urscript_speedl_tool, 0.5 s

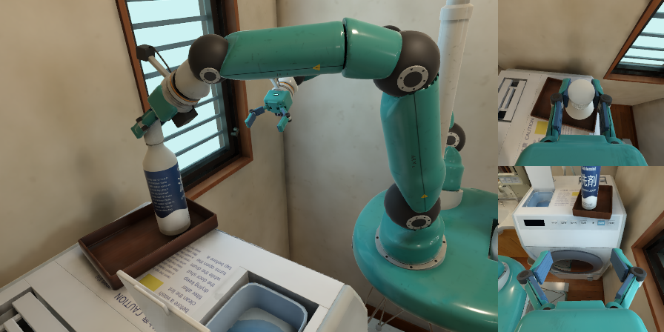R 10 313 881, -49 45 -75, -84 0 55, 96. L -225 196 620, -69 56 46, 55 0 84, 35. Camera 457, -4 44 90, 100 10 0

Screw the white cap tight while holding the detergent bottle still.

speedl(in_tool([0.000, 0.000, 0.000, 0.00, 0.00, 0.00]), a=5) # right
rq_move(0) # right
speedl(in_tool([-0.009, -0.001, 0.006, 0.00, 0.00, 0.00]), a=5) # left
rq_move(255) # left
